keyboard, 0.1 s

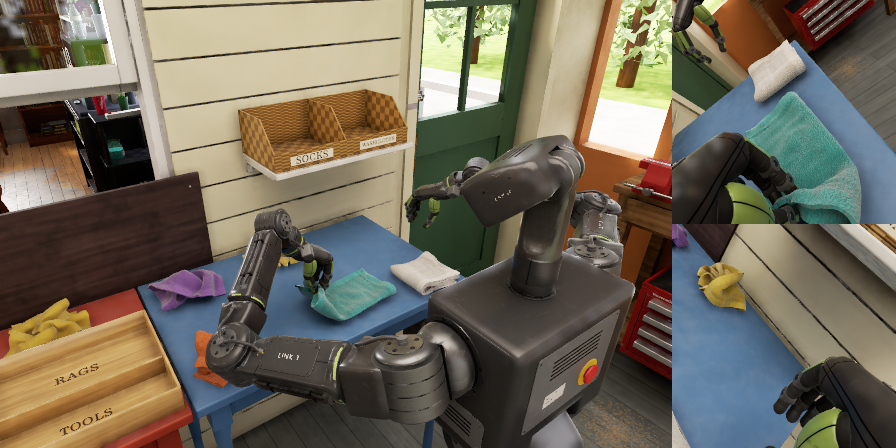R 228 611 1179, -18 98 10, -83 -20 52, 30, tips 15 24 125, 21 69 125, 4 70 125, -13 70 122, -28 72 109. L -57 656 918, -3 100 -3, -79 -4 -61, 2, tips 15 -40 124, 23 -57 126, 4 -56 126, -13 -49 122, -28 -51 109. Base. Camera 1536, -1 46 89, 100 2 0

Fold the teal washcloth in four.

L> d9 r5 w7 k1 j1 x2
